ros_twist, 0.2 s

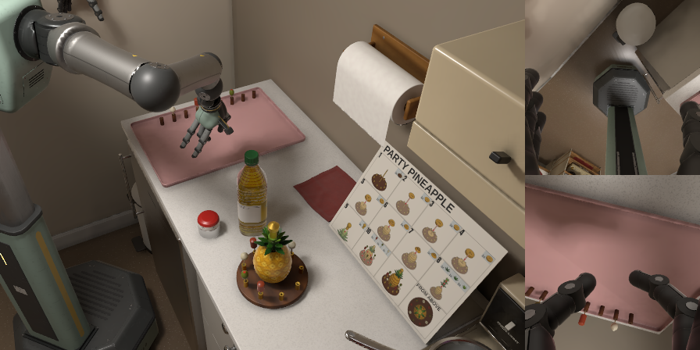R 308 -500 142, 30 14 -94, -87 45 -21, 31, tips 0 -25 144, 23 95 135, 0 23 146, -23 102 129. L 570 125 308, 0 0 -100, 0 -100 0, 126, tips 0 76 145, 23 -74 147, 0 -74 147, -23 -74 147. Base. Camera -794 -1083 1113, 68 26 -68, 36 -93 0

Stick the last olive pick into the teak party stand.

right_twist: {linear: {x: 0.229, y: 0.026, z: -0.008}, angular: {x: -0.29, y: -0.21, z: 0.16}}
right_gripper: {position: 0.031}
right_thumb: {thumb_x: 0.000, thumb_y: 0.000, thumb_z: 0.000}
right_index: {index_x: 0.000, index_y: 0.000, index_z: 0.000}
right_middle: {middle_x: 0.000, middle_y: 0.000, middle_z: 0.000}
right_ring: {ring_x: 0.000, ring_y: 0.000, ring_z: 0.000}
left_twist: {linear: {x: 0.000, y: 0.000, z: 0.000}, angular: {x: 0.00, y: 0.00, z: 0.00}}
left_gripper: {position: 0.126}
left_thumb: {thumb_x: 0.000, thumb_y: 0.000, thumb_z: 0.000}
left_index: {index_x: 0.000, index_y: 0.000, index_z: 0.000}
left_middle: {middle_x: 0.000, middle_y: 0.000, middle_z: 0.000}
left_ring: {ring_x: 0.000, ring_y: 0.000, ring_z: 0.000}
cmd_vel: {linear: {x: 0.000, y: 0.000}, angular: {z: 0.00}}
